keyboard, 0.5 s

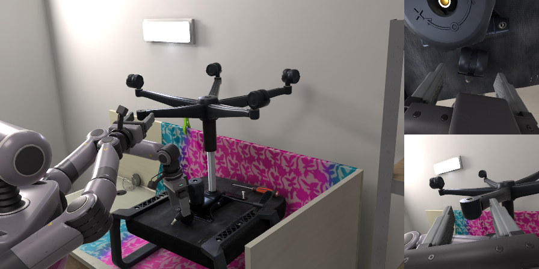R -211 354 1314, 30 -17 94, 95 1 -31, 60. L -116 709 1387, 12 99 7, 49 0 -87, 84. Camera 1027, -2 30 95, 100 5 0

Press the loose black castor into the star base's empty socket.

R> d1 f4 s3 e2 L> d4 f42 w3
